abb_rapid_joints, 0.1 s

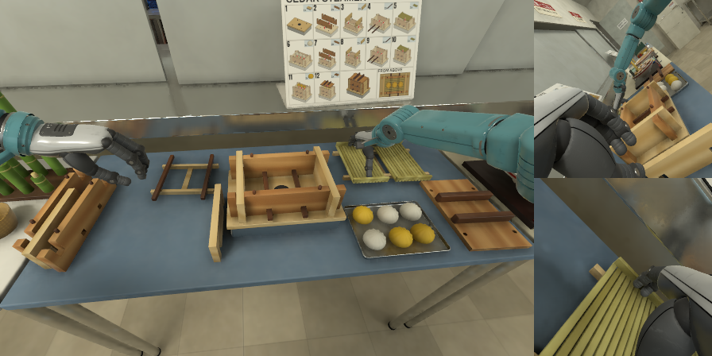R joints 100 35 -119 52 86 -34 30, 709 -358 22, -1 -5 -100, 100 -4 -1, 96, tips 15 -30 111, 21 126 110, 4 124 112. L joints 93 67 -79 98 138 -57 -62, 502 212 206, 8 -40 -91, -17 90 -41, 20, tips 15 -29 124, 23 -64 125, 7 -64 126. Torso joints 240. Base. Head -5 45. Camera 177 -8 497, 71 -7 -70, -9 -100 0
T_ROB_R: MoveAbsJ [99.7,35.2,-118.6,52.5,86.3,-33.8,29.5], vmax, fine, tool0;
T_ROB_R: g_MoveTo 96.0;
T_ROB_R: Set_thumb [14.6,-30.4,111.3];
T_ROB_R: Set_index [21.2,125.5,110.3];
T_ROB_R: Set_middle [4.2,124.3,111.8];
T_ROB_L: MoveAbsJ [92.7,66.7,-78.8,98.4,138.1,-56.6,-62.1], vmax, fine, tool0;
T_ROB_L: g_MoveTo 19.9;
T_ROB_L: Set_thumb [15.2,-29.4,124.0];
T_ROB_L: Set_index [23.4,-64.3,125.0];
T_ROB_L: Set_middle [6.5,-64.2,125.7];
Set_torso [239.9];
Set_base [0.0,0.0,0.0];
Set_head [-5.4,44.6];

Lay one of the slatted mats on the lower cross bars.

T_ROB_R: MoveAbsJ [99.0,34.8,-118.3,51.6,86.6,-33.5,29.0], vmax, fine, tool0;
T_ROB_R: Set_thumb [15.6,-37.4,104.3];
T_ROB_R: Set_index [21.2,130.0,106.9];
T_ROB_R: Set_middle [4.2,132.3,106.8];
T_ROB_L: MoveAbsJ [92.7,66.6,-78.8,98.3,138.1,-56.6,-62.1], vmax, fine, tool0;
T_ROB_L: g_MoveTo 19.5;
T_ROB_L: Set_index [23.4,-64.2,125.0];
T_ROB_L: Set_middle [6.5,-64.3,125.7];
Set_base [0.0,0.1,0.0];
Set_head [-5.5,44.6];
